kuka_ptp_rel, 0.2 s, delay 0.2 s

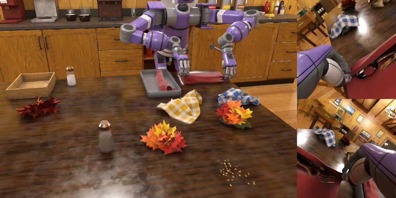R joints 109 48 -98 125 7 -74 92, 563 -106 806, 42 3 -91, 91 5 42, 0, tips 15 44 122, 20 58 125, 5 55 124, -12 53 122. L joints 128 45 -112 110 47 -58 79, 574 139 775, 1 0 -100, -100 5 -1, 0, tips 16 -43 122, 21 -57 125, 4 -57 124, -13 -53 122. Torso joints 296. Base. Camera 1755 -535 1258, -88 16 -44, 18 98 0

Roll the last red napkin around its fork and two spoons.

R: PTP_REL {A1 -0.07, A2 0.03, A3 0.00, A4 0.19, A5 -0.08, A6 -0.17, A7 0.03}
L: PTP_REL {A1 -0.15, A2 0.71, A3 0.15, A4 1.78, A5 -2.75, A6 -0.89, A7 1.70}
